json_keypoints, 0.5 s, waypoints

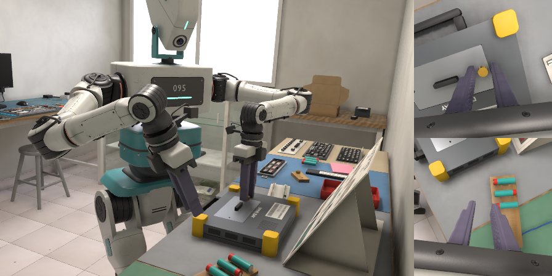R 546 -212 152, 5 42 -91, 99 -11 0, 28. L 390 108 58, 0 0 -100, -30 95 0, 28. Base. Camera 1172 -663 492, -77 59 -23, 60 80 5
{"right": {"points": [541.1, -262.5, 260.3, 522.6, -209.3, 151.6, 570.3, -214.7, 151.5]}, "left": {"points": [389.8, 108.0, 177.8, 382.5, 130.8, 57.7, 397.2, 84.8, 57.8]}, "base": [0.0, 0.0, 0.000]}

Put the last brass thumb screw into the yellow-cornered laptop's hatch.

{"right": {"points": [541.2, -262.5, 260.5, 522.7, -209.3, 151.8, 570.4, -214.6, 151.7]}, "left": {"points": [377.2, 144.7, 221.4, 364.9, 165.2, 101.3, 389.8, 123.8, 101.4]}}
